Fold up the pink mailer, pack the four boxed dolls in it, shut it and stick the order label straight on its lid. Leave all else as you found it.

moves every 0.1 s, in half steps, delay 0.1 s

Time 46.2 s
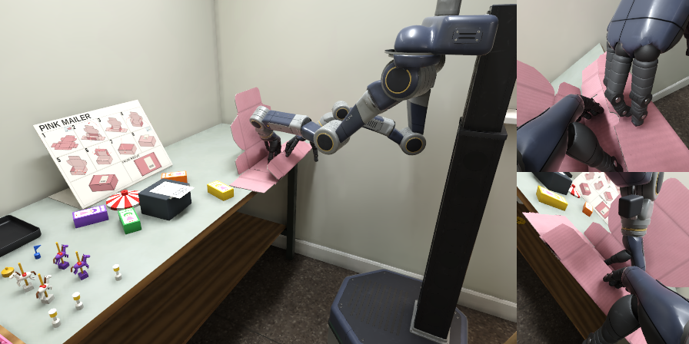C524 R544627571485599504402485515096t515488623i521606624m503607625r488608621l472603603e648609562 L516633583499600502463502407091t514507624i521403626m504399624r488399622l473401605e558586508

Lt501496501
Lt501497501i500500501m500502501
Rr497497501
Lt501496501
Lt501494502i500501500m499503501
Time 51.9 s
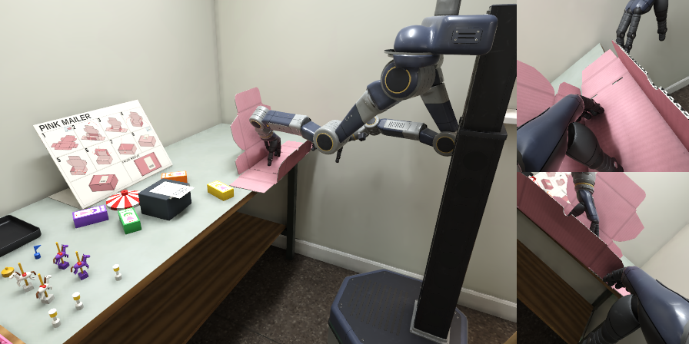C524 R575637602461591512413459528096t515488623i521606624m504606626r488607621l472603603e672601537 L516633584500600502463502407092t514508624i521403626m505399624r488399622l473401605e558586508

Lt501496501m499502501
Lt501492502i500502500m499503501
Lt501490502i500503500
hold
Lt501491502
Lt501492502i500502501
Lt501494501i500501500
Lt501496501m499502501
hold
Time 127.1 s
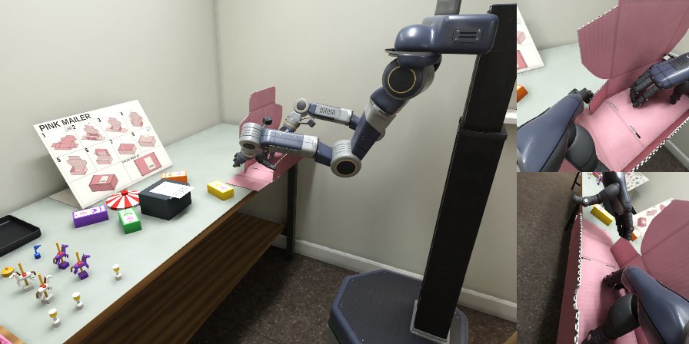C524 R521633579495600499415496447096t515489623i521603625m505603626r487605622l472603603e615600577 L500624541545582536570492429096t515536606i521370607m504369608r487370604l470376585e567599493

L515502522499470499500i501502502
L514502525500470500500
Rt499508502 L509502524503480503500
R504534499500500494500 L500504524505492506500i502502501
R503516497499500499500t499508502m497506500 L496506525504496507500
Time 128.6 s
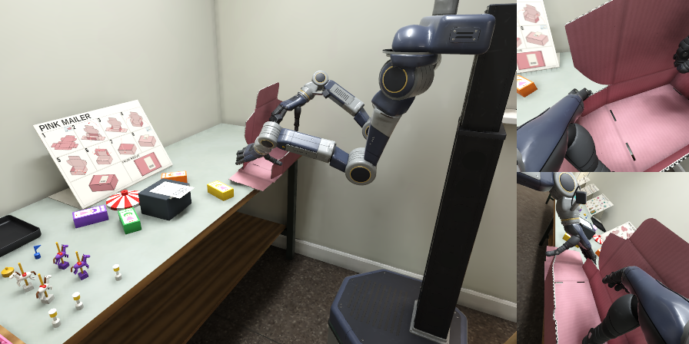C524 R531597590470595491414469460092t515493625i521600626m504601626r487602622l472600605e622602578 L503624551531582549586498449096t516537606i521370607m504369608r487370604l470376585e580604490

R571486595486516529500t500502500i500499500m500498500r500498500l500498501 Lt498499501
R565510587486518532500t500505501i500498501r500497500
R556534573484518533500t500516501i500492501m500495500r500496500l500497501
R540564553486518532500t500501499i500498499m500496500
R523584531487516528500m500496499r500496500l500499501
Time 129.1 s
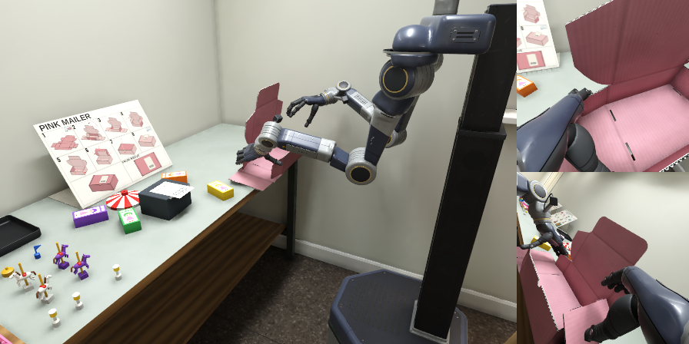C524 R546600611443581487422442478074t515506626i521593627m504597626r487597622l472597606e633607572 L503624551531582549586498449096t516536606i521370607m504369608r487370604l470376585e580604490

R508582509492510518500t500494498i500501498l500499501 Lt498499500
R500564497497504508500t500504500i500498500m500498500
R496542490t503515501i500492501m500495500 L500504500
Rt506499500i500499500m500500501 Lt499499501
R496502496500500500500m500501500
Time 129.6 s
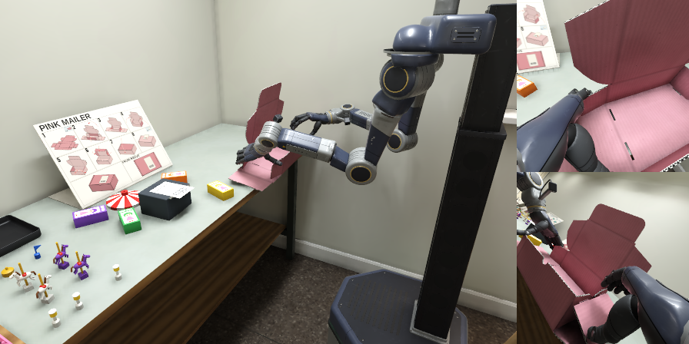C524 R547616613433573487428432486068t513509625i521590626m504591625r487594622l472595607e640609564 L503624551531582549586498449096t514537605i521370607m504369608r487370604l470376585e580604490

Rt503489499
Rt502492500 Lt499499501
Rt501494500
hold
Rt500499499
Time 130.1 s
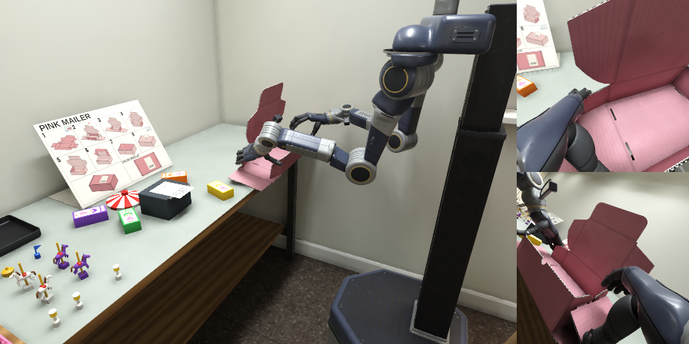C524 R547616613433573487428432486081t516497625i521593625m504593625r487594622l472595607e640609564 L503624551531582549586498449096t515536606i521370607m504369608r487370604l470376585e580604490

hold
L500504500500500500500
Rt500501500 L497508503496500493500
Rt499502500 L494510505494500487500
L493512504491500484500
L493512504491500484500
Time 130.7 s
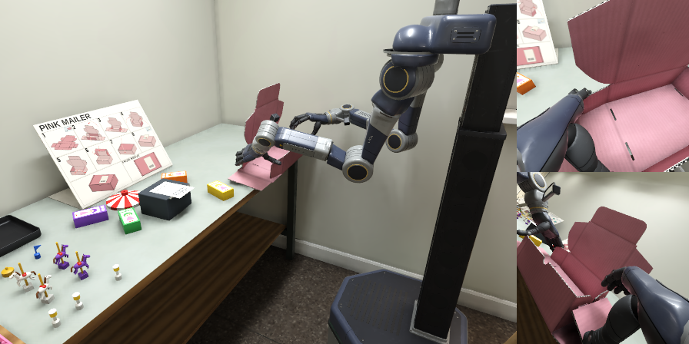C524 R547616613433573487428432486080t515499624i521593625m504593625r487594622l472595607e640609564 L502625551537581546585490449096t515536606i521370607m504369608r487370604l470376585e575602493

Rt500501501 L494512505491500487500t499499501
L497510503492500488500
L500508500
hold
hold
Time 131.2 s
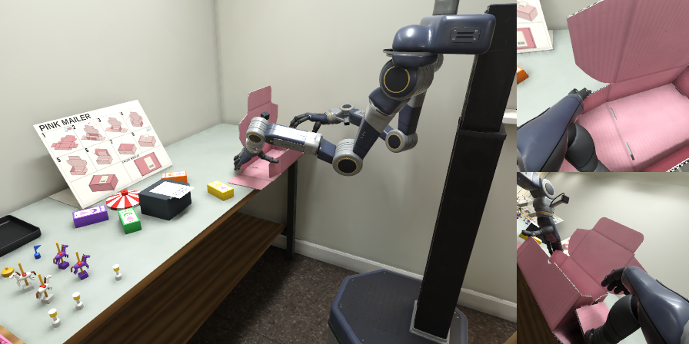C524 R547616613433573487428432486078t515500625i521593625m504593625r487594622l472595607e640609564 L500626552546579540584478450096t515536606i521370606m504369608r487370604l470376585e571599496

R505496509499502501500t501498500i500502500m500502500r500501500l500501500 Li500501501
R510494520500506503500t501496500i500503500m500503500r500503500l500502499
R511494527500512503500
R510494529500518500500t500496499i500503500m500503500r500503500l500503499
R506500530500520500500t500497499i500502500 Lt499499500
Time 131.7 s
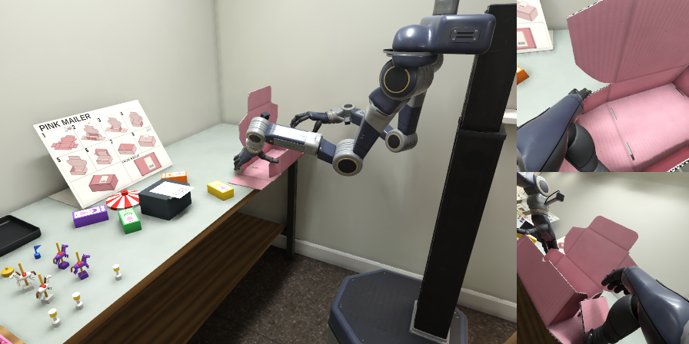C524 R549615618432572491428431491085t516497625i521596625m504596625r487597622l473596607e641609563 L500626552545579540584478450096t515536606i521370607m504369608r487370604l470376585e571599496

R499504525500516500500t500499500
R489508515500506500500
R483510508
R486508502500498500500
Lt500498502
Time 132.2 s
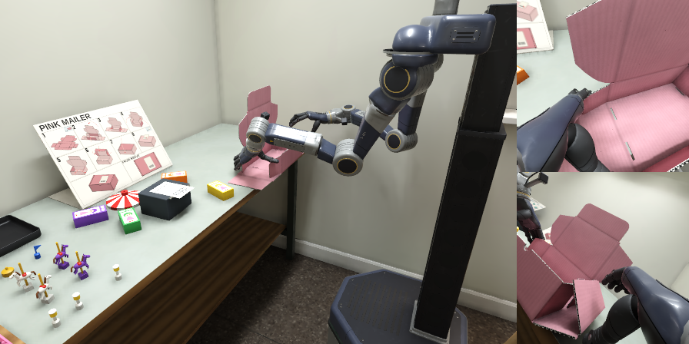C524 R547616623431573496427431497088t515495624i521598625m504598625r487598622l473598606e640608564 L500626552545579540584478450096t515537605i521370607m504369608r487370604l470376585e571599496

hold
L503504500
R501502499i500499500m500499500r500499500
R499522493500498503500t500505501i500497501m500498500
R494536487500494503500t500503500i500497500m500497500r500498500l500499501
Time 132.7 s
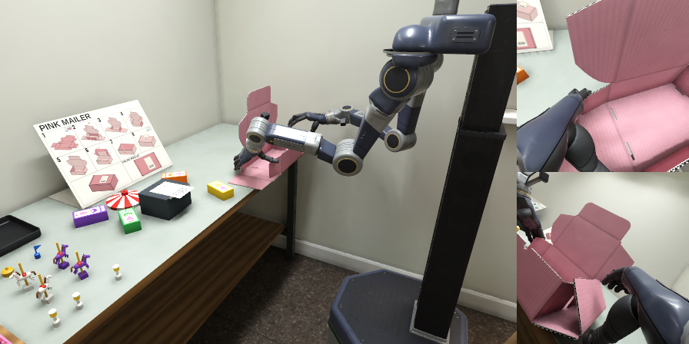C524 R546617623431572496428431496087t515495625i521597625m504597625r487598622l473598606e640608565 L500626552545579540584478450096t515536606i521370607m504369608r487370604l470376585e571599496

R488516481500486497500t500507501i500496500r500497500l500498501
R484484479502480490500t500519501i500490501m500495500r500495500l500496502
R483476478503474486500t499502499i500498500m500497500 Lt499498501
R481480476503470486500t500494499m500499500r500495500l500495502
R481484476505466485500t500502500i500498500m500498500r500495500
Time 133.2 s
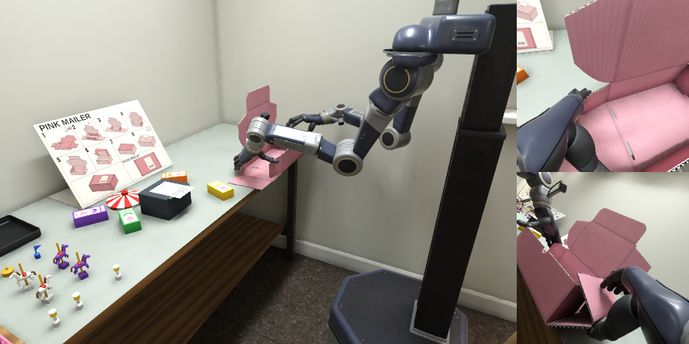C524 R542618617438577485425436482070t515507625i521590626m504592625r487592622l473594607e636607569 L500627552545579540584478450096t515537606i521370607m504369608r487370604l470376585e571599496

R480486475506464483500t501521500i500489500m500494500l500497501 Lt499498502
R479490474506464483500t502536496i499482499m500490499
R479494474508464485500t502532495i499485499
R481496476511464485500t500487499i500505499m500498500r500496500l500496500
R483498478512464486500t499479501i501506500m500497501r500493500l500493500
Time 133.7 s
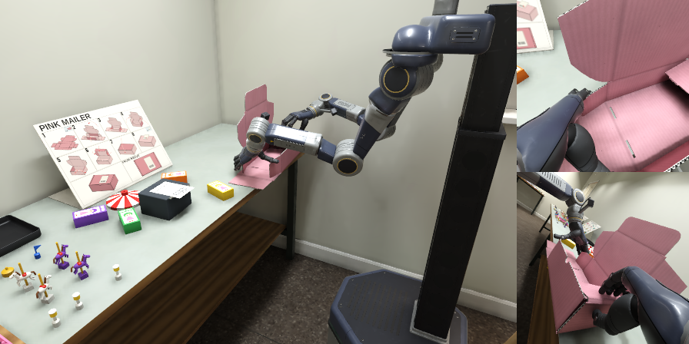C524 R537616610458587473427450453031t516533623i520574625m504583624r487588622l473590609e625602582 L500627552545580541584478450096t515536606i521370607m504369608r487370604l470376585e571599496

R484502479510464488500t500475500i501507500m500499501r500495500l499498500 Li501500499
R487506482509464489500i500499500m500497500r500496500l499497500
R488508487510464491500i500498500m500498500
R489508488510466493500t500501500l500497500
R493504493506480497500t500504500 Li500500501
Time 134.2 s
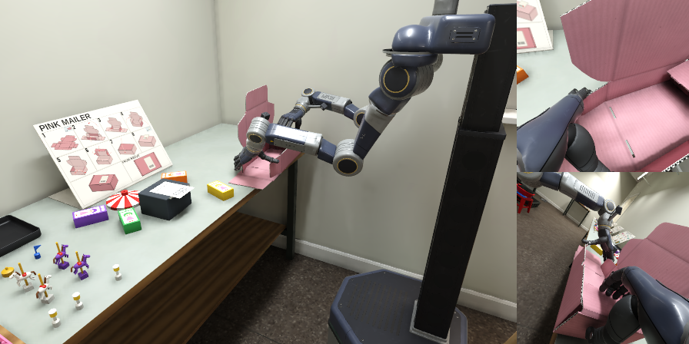C524 R533618606479593471446464424061t515504624i521580625m504580625r488581622l472582609e613591594 L501627552545580540584478450096t516536606i522370606m504369608r487370604l470376585e571599496

R499502496501494499500t500506500 Lt498498501
Rt500508500
Rt500509501 Lt497498501
Rt500509501 Li499501501
Rt500509500
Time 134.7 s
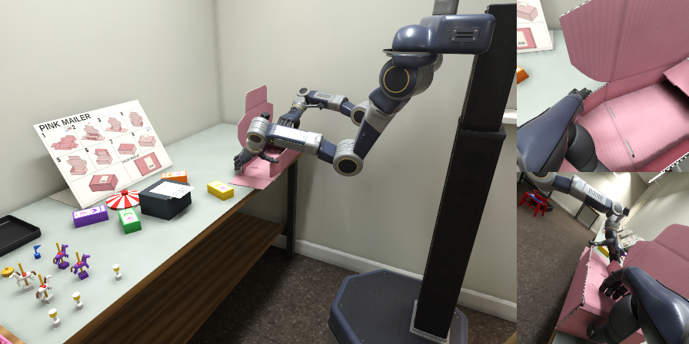C524 R533619605481594471448465422056t515509624i521580625m504580625r488580622l472582609e612590595 L501627552545580541584478450096t515536606i521370607m504369608r487370604l470376585e571599496

Rt500508500
R500500497500500500500t500504500r500497500l500498500
R499504499504492499500t500508500i500496500m500498500r500494500l500494500
R497508500510484496500t501516498i500491499m500496499 Lt499499501i501500501
R496510501512482495500t502527495i500486498m500493499
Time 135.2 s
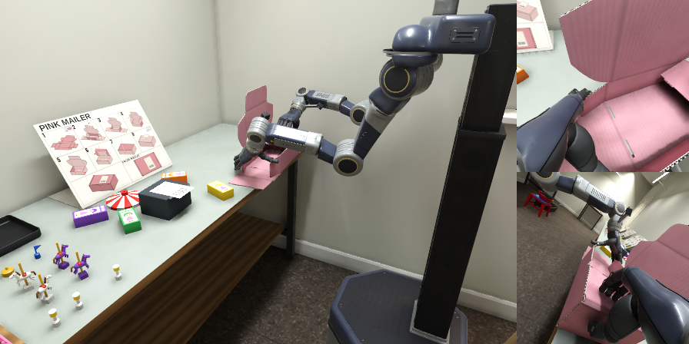C524 R533619606483595473451468419049t516514624i521577625m504579625r488576622l472578609e611589596 L501627552545580541584478450096t515536606i520370607m504369608r487370604l470376585e571599496

R496512501513482494500t502530492i499486497m500493498
R494512497519488491500t501522494i499492498m500496499 Li501501500
R492512494525494488500t501512497i500496499m500497500r500499500
R492514491527498489500t500500501i501501501m500501501 Lt501499501
R492516491529500487500t500496502i501502501 Li500501500
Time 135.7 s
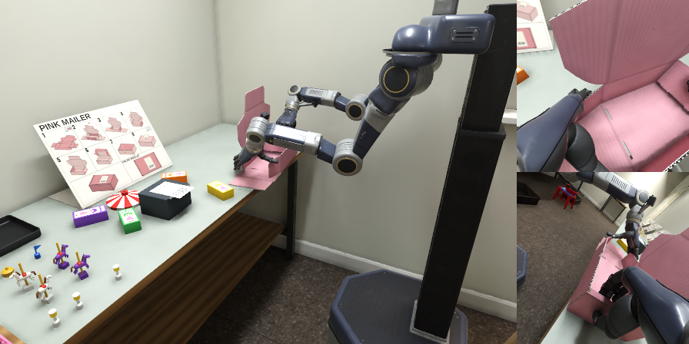C524 R532623608494599489459487410024t516530622i521566623m504571624r488574622l472576609e606583598 L500626552545579540584478450096t514536606i521370607m504369608r487370604l470376585e571599496

R493522493526502487500t500496501i500502501m500501500
R494522497523502490500i500501500r500501500 Lt501499501
R497518500519500494500
R500514503514500495500t499497501i500503501m500499501r500497500l500497500
Rt499505500i500500501m500500501r500493500l500494500
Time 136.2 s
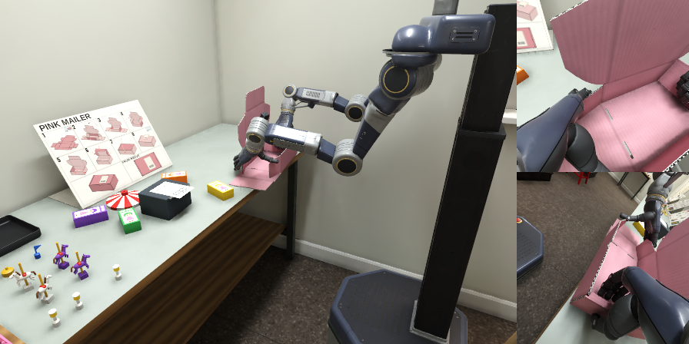C524 R531628608504599510459511410031t516524623i521569624m504572624r488574622l472576609e605584596 L500627552545579540584478450096t515536606i521371607m504369608r487370604l470376585e571599496

R503502503503498500500t500511498i500496500m500499500 Li500499500
R503500503t500505499i500498500m500501500
R504500502500498500500t500505499i500496499m500498500r500497499l500497500
R504498502t500505499i500496499r500497499l500497500 Lt499499500
R503498503500498500500t500506499 Li499501500
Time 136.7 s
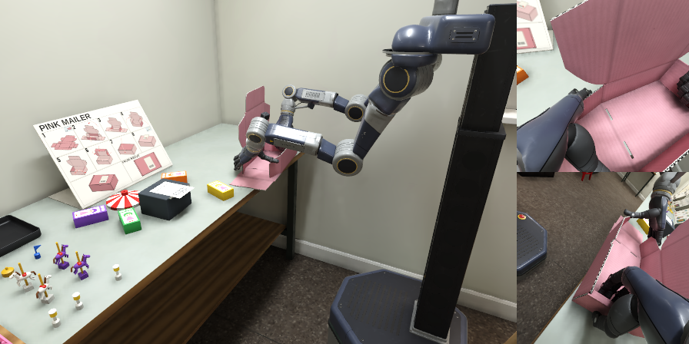C524 R531629609505599513460514409026t515529623i521568625m504571625r487568622l472569609e605584596 L500627552545579540584478450096t516536606i521370607m504369608r487370604l470376585e571599496

R503498503t500507499i500495500m500498500l500498500
R503498503500496500500t500507499i499495499m500497500r500498500
Rt501508498i499494498l500498500 Li500500501
R503498500500498500500t501508498i500493498m500496499l500497500 Lt499498502
R504498502500498500500t501509498i500493499r500498500
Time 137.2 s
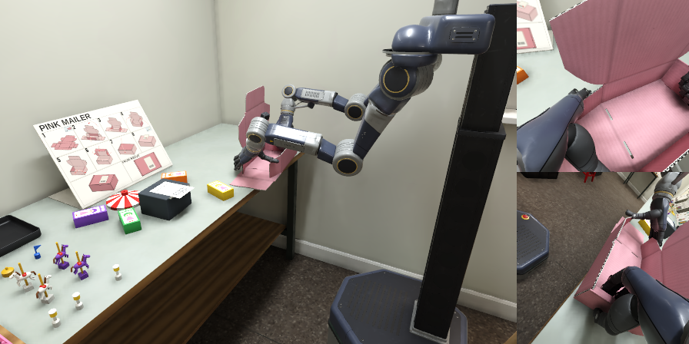C524 R532629610505599513462514408016t516534623i520563624m504567625r488565621l473566609e604583597 L500627552545579540584478450096t515537605i521370607m504369608r487370604l470376585e571599496

R504498502500498500500t501510497i500494499m500497499 Li500501501
R503500503500498500500t500510497i500492498m500497500l500498500
R503500503500498500500t500511496i500491497r500498499
Rt501512496i499489497m500497499 Li500501500
Rt501513496i499489497m500496499l500499500 Lt499498501
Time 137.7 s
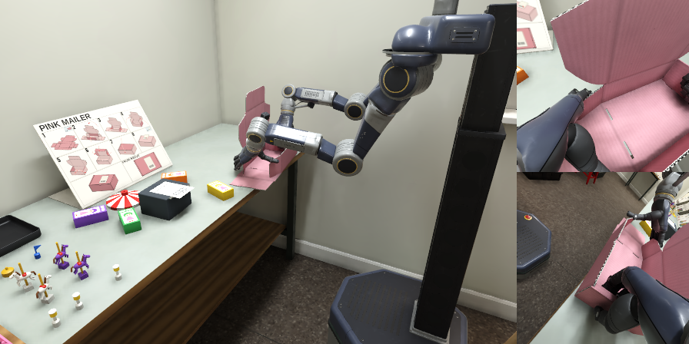C524 R532629610505599512464513408010t516537622i521562624m504563624r487563621l473563609e604582597 L500627552545580540584478450096t515536606i521370607m504369608r487370604l470376585e571599496

Rt501514496i499489497l500499500
Rt501515495i500488496m500496499l500498500
Rt501515494i500488496m500496499r500499500l500498500
Rt502517493i500487495l500498500
Rt502518492i499486495m500496499l500498500
Rt502520492i499486495m500495499r500499500
Rt502521491i499485494m501495498 Lt499497502
Rt502522490i500484494m501494498r500499500l500499500
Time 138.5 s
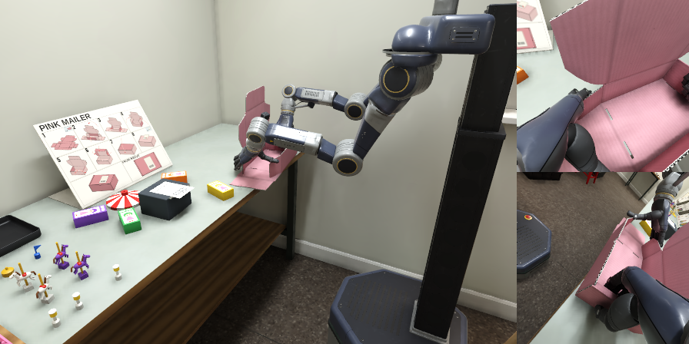C524 R532629611505599513464513408005t515540623i520559625m504560624r488560620l473559609e604582597 L501627552545580540584478450096t515537606i521371607m504369608r487370604l470376585e571599496

Rt502524489i500483493m500493497r500498500l500498500
hold
Rt503526488i498482493m500493497r500498500 Lt499497502
Rt503527487r500498499 Li500499499
Rt503529486i498481492m501492497r500497499
Lt499498503
Rt503530484i497480491m500492496
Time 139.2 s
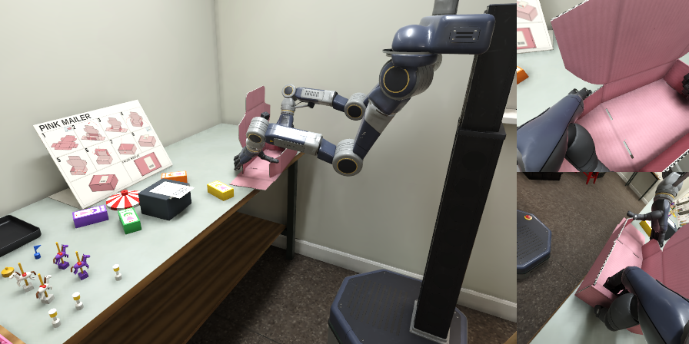C524 R532629611505599512464513408004t516539623i523558625m504559624r487559620l473557609e604582597 L501627552545579540584478450096t515536606i521370606m504369608r487370604l470376585e571599496

Rt503531484i496480491m500491496 Li500501501
R500504497509500498500t503532483i499479491
R499508496517500495500t506533482i503478490r501497499l500498500 Lt499498501
R502508496514500495500 Lt499498500
R503508497t505535480m501491495
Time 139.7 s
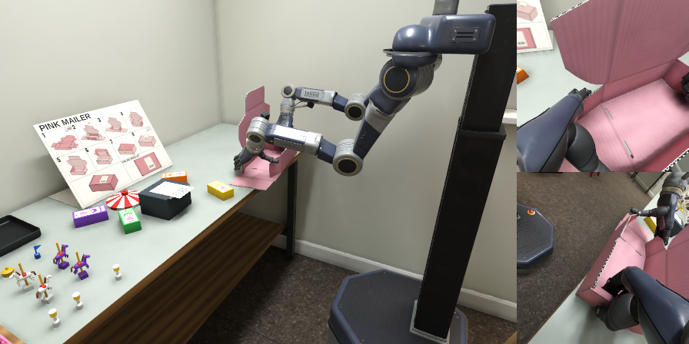C524 R532629610506598520464521409004t515539623i521557625m504558624r488558620l473556609e604583597 L501626552545579540584478450096t515536607i521370607m504369608r487370604l470376585e571599496

Rt505536479 Lt498498501
hold
Li499501501
hold
R504508499
R504514499503500497500
R504520499507500496500
R503524497509500495500
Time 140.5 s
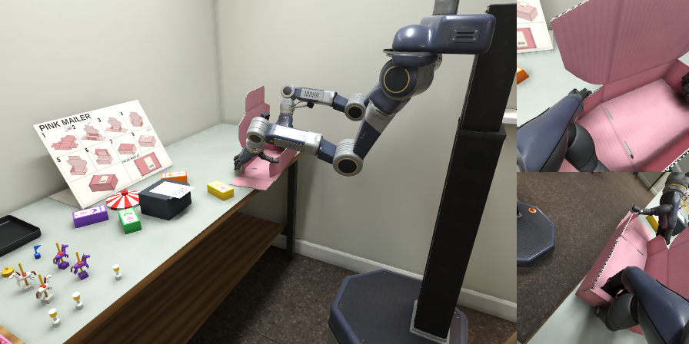C524 R532629610507597521464522409004t516539623i521557625m505558623r488558620l473556609e604583597 L501626552545580540584478450096t515536606i520371607m504369608r487370604l470376585e571599496

R504530499509500495500t505538478m500492497 Li501500500
R504530499 Lt499498501
hold
R506530500502500496500
hold
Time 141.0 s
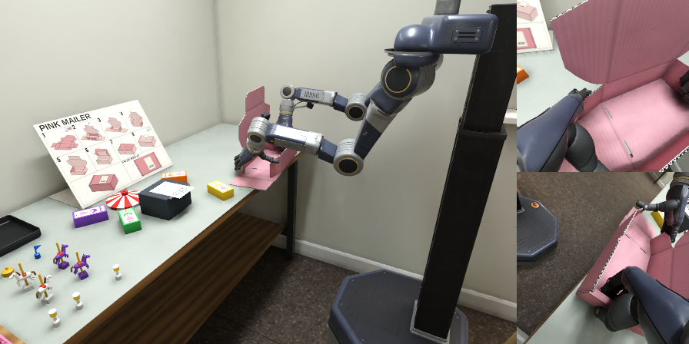C524 R532629610508596526465527410004t516538623i521556624m504557623r488557620l473555609e603583596 L501626552545579540584478450096t515536606i521370607m504369608r487370604l470376585e571599496

hold
R506530500502502496500t505536480i499482492m500493498 Lt500498502
R506530500504502496500t503529486i499486494m500495499l500501500
R506530500506500495500t502525489i497489496m500497499r500500501
R508530500506500495500t500522491i495492497m500498499r500501501
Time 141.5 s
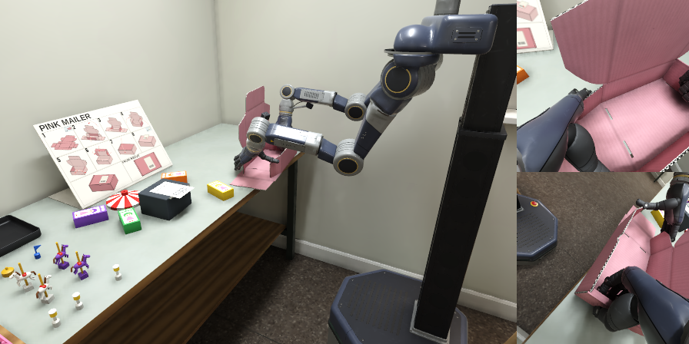C524 R531629610508596528464529411004t518537624i525555624m504557623r488556620l473556609e603583596 L501627552545579540584478450096t515536606i521370607m504369608r487370604l470376585e571599496

R508530500503500494500t500520493i498493498m500499500 Li499500500
R507528502t501518493
Rt501517494i499494498m500500501
Rt501516495
Rt501515495i499495498
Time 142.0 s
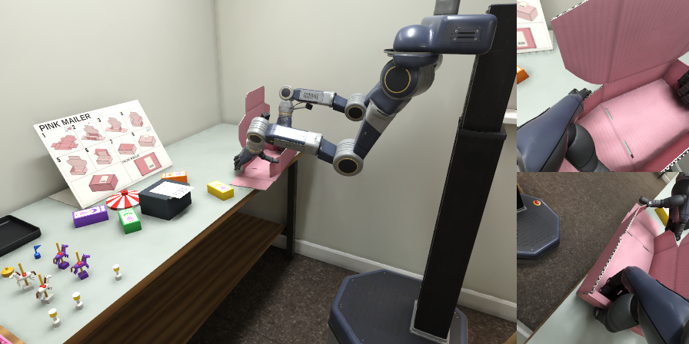C524 R532630610510595529465531412006t516536624i521556624m504557624r488557621l473556609e603583596 L501627552545580540584478450096t516536606i521370607m504369608r487370604l470376585e571599496

Ri500495499 Lt498498501
R504520502501500499500t501514495
R504510499t501514496i500495499
R503498494500500500500
R505498490499502501500 L500504497500502500500
R509498483501504501500 L500502494500506500500
R515498478503508500500 L499502490501508501500i501500500
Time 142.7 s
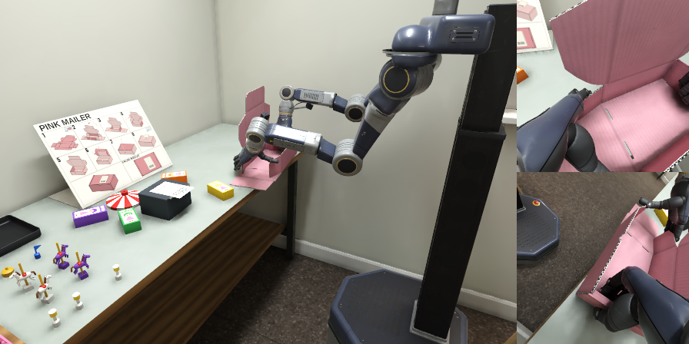C524 R532630610510595528464530412006t516536624i521556624m504558624r488557621l473556609e604584595 L500627552546579540583477450096t515537606i521370607m504369608r487370604l470376585e571599496

R517500474500510500500 L499504487501510501500
R518500473500510500500 L501504489501512501500
R518502475501510499500 L499502490501512501500t500498502
R517502477501510499500 L498504491499510501500i500500501
R514500479501508499500 L499504493499508501500
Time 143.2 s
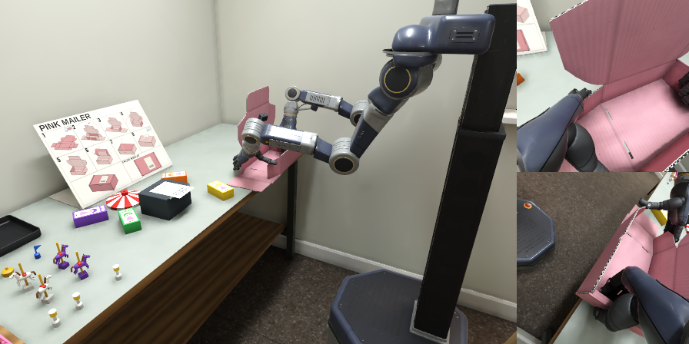C524 R536630604512595528457530415006t516536624i521557625m504558624r488557621l473556609e609590592 L500626549549579536579478442096t514536606i521370607m504369608r487370604l470376585e567598496

R509500483500506500500 L500502494501506501500i500501501
R508500488500504500500 L502504496501504501500t500498501
R503500492501502499500
hold
hold
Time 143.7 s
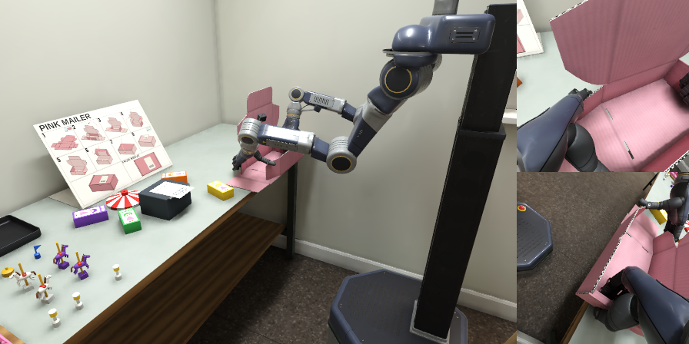C524 R538630601514595527452530417006t516536624i521557625m504558624r488557621l473556609e611592590 L499627548550580533576478439096t515537606i521370607m504369608r487370604l470376585e566597496

R500500494t501511496i500495498m500499499
R499500493t501508498i500497499
Rt500503499i500499500m500499500 Li499500499
R499500493t500499500i500501500m500501500r500501500l500501500
R499500493t500499500i500502500m500503500r500503500l500503500
Rl500502500 Lt500497502
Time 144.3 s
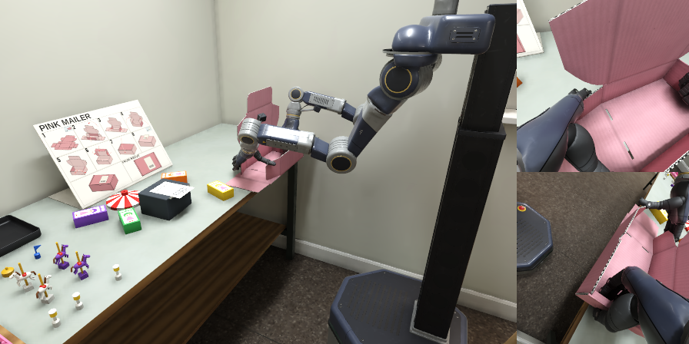C524 R538630601514595527452530417009t515533624i521557625m504558624r488558621l473557609e611592590 L499627548550580533576478439096t515537606i521370607m504369608r487370604l470376585e566597496

Rm500501500
Ri500501500
hold
Rt500503499 Lt500497503i501501501
R500500497499500499500
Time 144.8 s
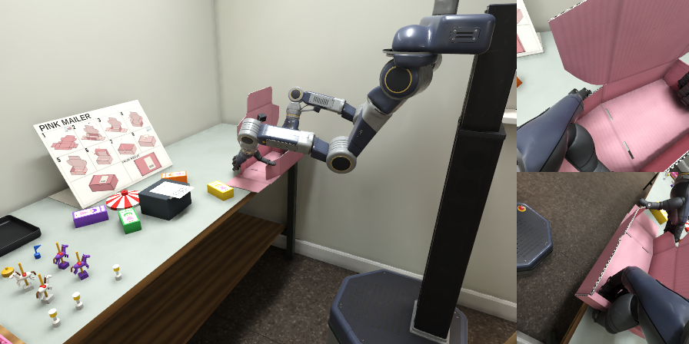C524 R538630600513595527453530417014t515531625i521560625m504560624r488560621l473559609e611592590 L499627548550580533576478439096t515537606i521370606m504369608r487370604l470376585e566597496

R501498499489502497500t500504499
R500496503476504495500i500499500
R500496506471504492500
R500496506468504491500t501505499
R501498504468504491500m500499501
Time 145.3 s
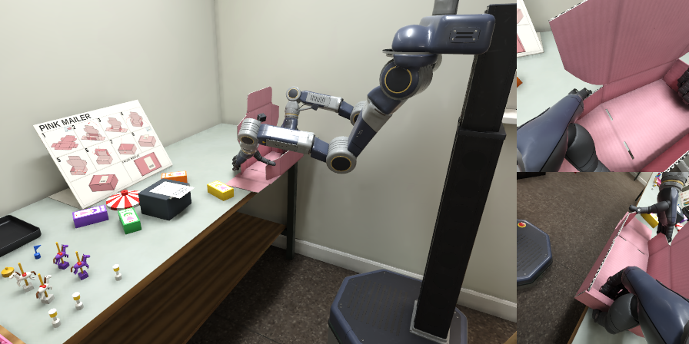C524 R538630600518598512452519414013t515532624i521560625m504560624r488560621l473559609e608589592 L499627548550580533576478439096t515536607i521371607m504369608r487370604l470376585e566597496

R500498506469504493500 Li500499500
R500496506469504493500t500505499 Lt500498501
R501496504472502493500
R501498501483502496500m500499499
Li499501501
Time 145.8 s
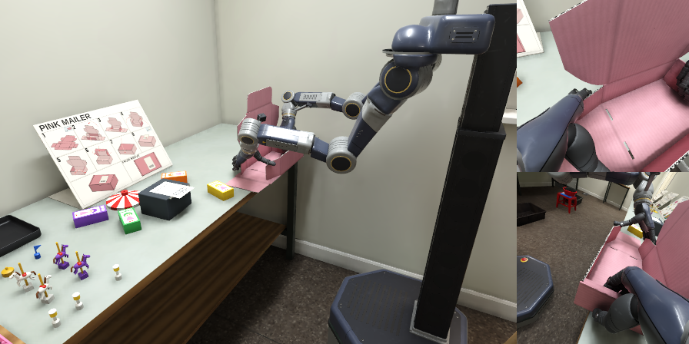C524 R538629601525595482450496414012t515533624i521560625m504560625r488560621l473559609e601580597 L499627548550580533576478439096t516537606i521369607m504369608r487370604l470376585e566597496

hold
R501498499500500500500t500502500i500498501m500501501r499498501 Lt499497502
Rt500505499i499500500r499495501 Li500501500
Rt501509498i500498499m500499500
R503500500t501510497m500498499r501498499
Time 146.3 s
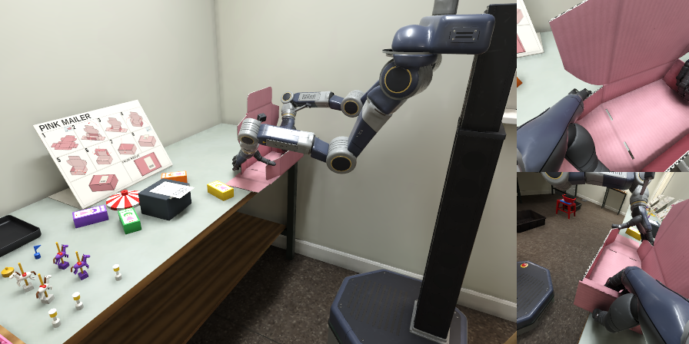C524 R538629601525595479449494414012t515533625i521559626m504561625r487559622l473559609e600579597 L499627548550580533576478439096t515536606i521370607m504369608r487370604l470376585e566597496

Rt501510497i500497499m500497499r501497499
hold
R503500500r500497499
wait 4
R501506499
R501512499 Lt499498502i500499500
R501516499
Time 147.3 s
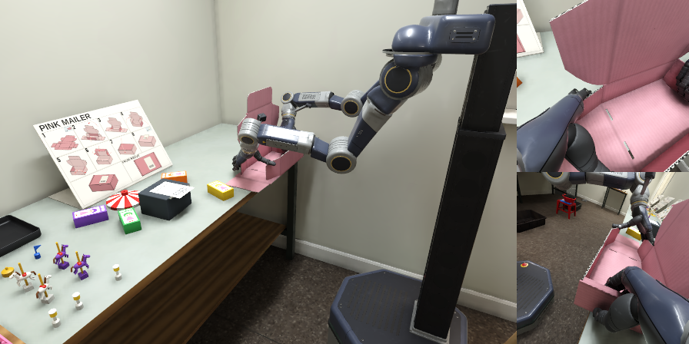C524 R538630601525595479449494414010t515534624i521558625m504559625r487559622l473559609e600579597 L499627548550580533576478439096t515536606i521371607m504369608r487370604l470376585e566597496

R503522500 Li501500500
R504526499
R504526499t498508498r500498499l500499500
R506524497t499509497
hold
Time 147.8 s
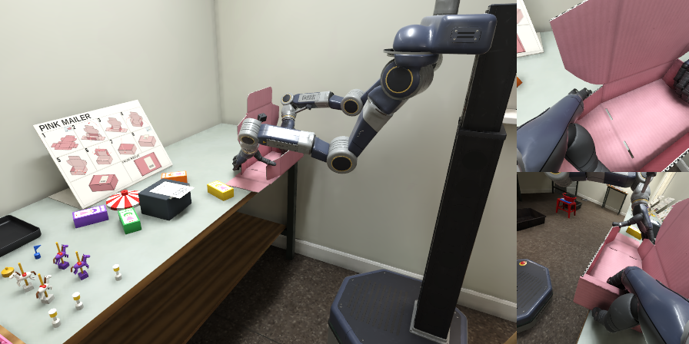C524 R537631601523595480450494414010t517534624i521558625m504559625r487559622l473559609e600578597 L499627548550580533576478439096t515536606i522370607m504369608r487370604l470376585e566597496

Lt499498501i499501500
hold
hold
hold
R506520497493502495500t499514496i500495499m500497499
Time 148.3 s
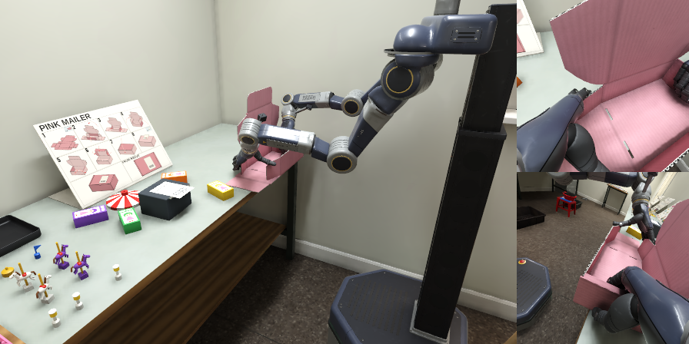C524 R537632601522595480450494414010t517534624i521558625m504559625r487558621l473559609e600579597 L499627548550580533576478439096t515536606i521371607m504369608r487370604l470376585e565597496

R506520500492504497500t500520493i500492497m500496498l500499500 Li500500501
R506522500490506498500
R507522499490506498500 Li500500501
R507522499490506495500r501498499l500499500
Rt499521493
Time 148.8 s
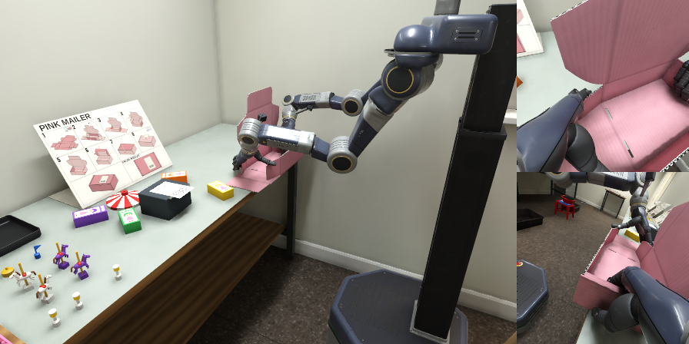C524 R537632601520595477450490414009t518534624i521557624m504558624r487558621l472558609e600578598 L499626548550580534576478439096t515536606i521370607m504369608r487370604l470376585e565597496

Rl501498499
hold
hold
Rl500499500
Li500501500
Lt500498502
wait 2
R507518499t501531486i499487495m501494497r500497499l501498499 L501504501
R507514499t503541478i498481492m501490496r500496498l501497499 Lt500498501
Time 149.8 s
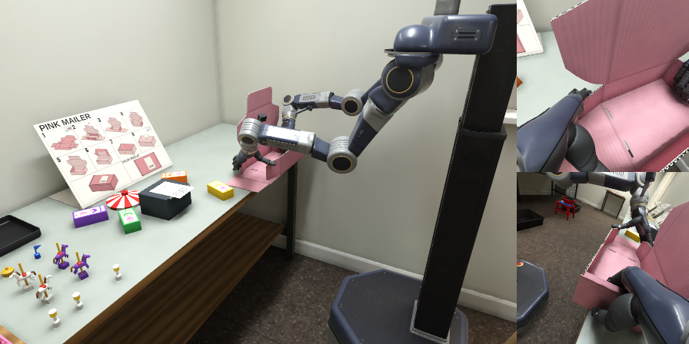C524 R537632601520595477450490414009t518534624i521557624m504558624r488558621l472558609e600578598 L499627548550580534576478439096t515536606i521371607m504369608r487370604l470376585e565597496

R507510499t503542477i498481491
Rr500497499l501499500
R506510497m500494497
Rt504540477
Rl501499500
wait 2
Li499500500
Rl501501500
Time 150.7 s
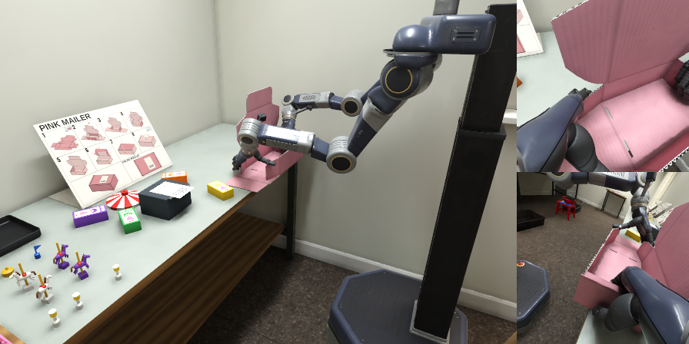C524 R537631601521595478451491414003t518536624i517554623m504555623r488555620l472556609e600579598 L499626548550580533576478439096t515537606i521370607m504369608r487370604l470376585e565597496

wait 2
R504514499490510498500t502534483i503487494m500496498l501499500
R504518499487510498500t501527488i503491496m500498499r500499500l501500500
R506524497487510498500t499522492i503494498m500500499r500501501
R507532499487510498500t499519493i501496498 Li501500501
R507536499t498517494i500497499m500501500 L501506501500500500500t501498502
R509540498t497515495i500498499
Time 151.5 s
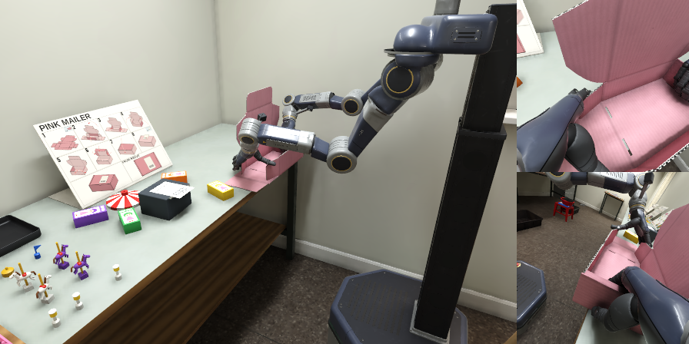C524 R537632602517595476450487414005t520535624i521554623m504555623r488556621l472556609e600578598 L499626548550580534576478438096t515536606i521370607m504369608r487370604l470376585e565597496

Rt497514496i500499500m500501501
Rt496513496i500499500 Lt501498502
Ri500499500 L501506504
Rt496512496m500501500 Li499501500
hold
